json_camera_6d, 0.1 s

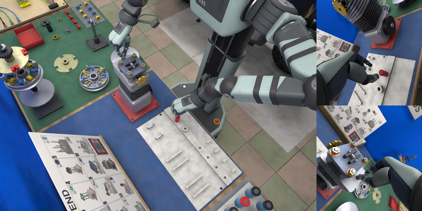R -130 -192 817, -3 48 88, -72 60 -35, 0, tips 13 30 104, 13 49 106, 6 38 53, -8 36 47. L 84 24 892, -4 48 88, 99 -9 10, 16, tips 13 -20 104, 13 -59 106, 5 -37 63, -8 -34 55. Base. Camera 880, 4 -48 -88
{"right": {"position": [-0.130, -0.192, 0.817], "rotation": [0.695, 0.638, -0.330, -0.718, 0.600, -0.352], "gripper": 0.000, "thumb": [0.013, 0.030, 0.104], "index": [0.013, 0.049, 0.106], "middle": [0.006, 0.038, 0.053], "ring": [-0.008, 0.036, 0.047]}, "left": {"position": [0.084, 0.024, 0.892], "rotation": [-0.127, -0.872, 0.472, 0.991, -0.093, 0.095], "gripper": 0.016, "thumb": [0.013, -0.020, 0.104], "index": [0.013, -0.059, 0.106], "middle": [0.005, -0.037, 0.063], "ring": [-0.008, -0.034, 0.055]}, "base": [0.000, 0.000, 0.000]}

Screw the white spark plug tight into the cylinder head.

{"right": {"position": [-0.129, -0.192, 0.818], "rotation": [0.304, 0.841, -0.447, -0.952, 0.254, -0.171], "gripper": 0.000, "thumb": [0.016, 0.039, 0.101], "index": [0.015, 0.038, 0.102], "middle": [0.005, 0.038, 0.053], "ring": [-0.008, 0.035, 0.047]}, "left": {"position": [0.084, 0.024, 0.892], "rotation": [-0.127, -0.872, 0.472, 0.991, -0.093, 0.096], "gripper": 0.015, "thumb": [0.014, -0.019, 0.104], "index": [0.013, -0.059, 0.106], "middle": [0.005, -0.036, 0.063], "ring": [-0.008, -0.034, 0.055]}, "base": [0.000, 0.000, 0.000]}
